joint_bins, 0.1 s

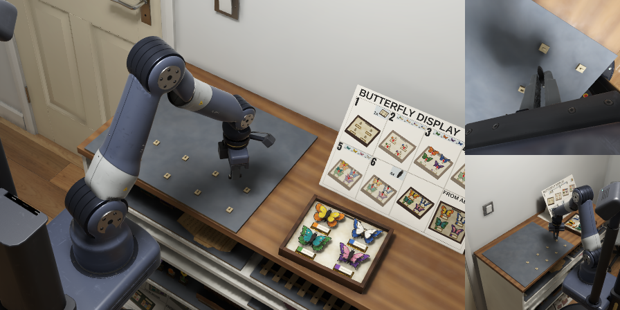R joints 18 34 99 0 46 27, 446 -126 75, 1 0 -100, -71 -70 -1, 10. Torso joints 527. Base. Camera -619 -777 1443, 59 37 -72, 55 -83 3

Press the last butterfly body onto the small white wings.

135 131 120 127 133 148 0 128 128 128 128
